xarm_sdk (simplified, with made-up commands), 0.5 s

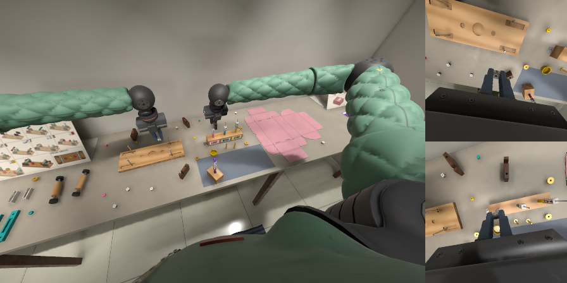R 701 -208 181, 32 0 -95, -1 -100 0, 13. L 636 81 207, 0 0 -100, 0 -100 0, 13. Base. Head -17 49. Camera 138 -25 698, 62 -20 -76, -30 -95 0
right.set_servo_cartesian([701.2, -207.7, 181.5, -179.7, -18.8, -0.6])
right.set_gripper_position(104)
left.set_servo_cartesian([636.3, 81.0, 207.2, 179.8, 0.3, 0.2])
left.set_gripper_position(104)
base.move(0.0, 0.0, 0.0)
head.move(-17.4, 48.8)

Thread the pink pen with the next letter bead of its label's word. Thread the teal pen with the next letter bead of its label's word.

right.set_servo_cartesian([701.1, -207.5, 169.5, -179.7, -18.8, -0.6])
right.set_gripper_position(67)
left.set_servo_cartesian([636.4, 80.9, 207.1, 179.8, 0.3, 0.2])
left.set_gripper_position(66)
